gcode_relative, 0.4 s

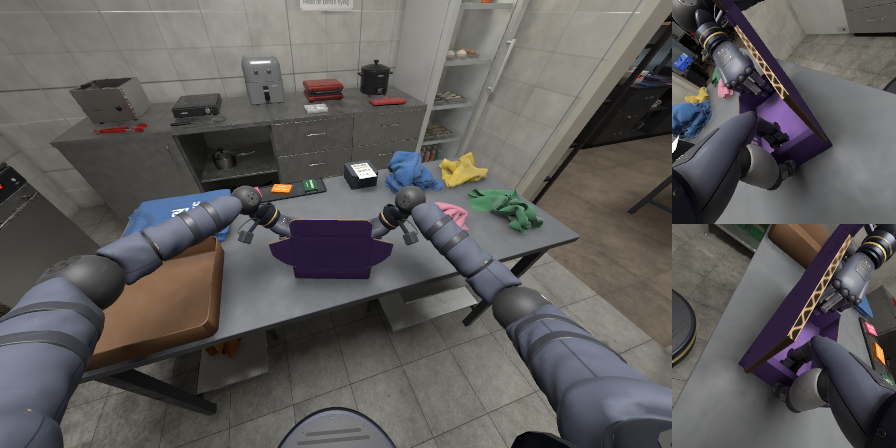R 549 -128 872, 2 -7 -100, 6 100 -7, 5, tips 16 37 123, 23 57 125, 6 58 123, -10 44 54, -22 42 50. L 565 80 880, 1 -2 -100, 6 100 -2, 11, tips 15 -36 123, 24 -62 125, 6 -63 123, -10 -43 56, -22 -42 51. Base. Camera 129 -6 1419, 72 -5 -70, -7 -100 0

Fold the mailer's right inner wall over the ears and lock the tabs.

T1 G91 G1 X0.0 Y0.0 Z0.0 A0.0 B0.0 C0.0 S0.0
T2 G91 G1 X0.3 Y1.8 Z-16.0 A4.2 B-0.4 C-0.1 S0.0
T2 M100 (thumb) 1.0 -5.6 -2.1
T2 M100 (index) 0.2 -1.4 0.1
T2 M100 (middle) -0.8 0.1 1.0
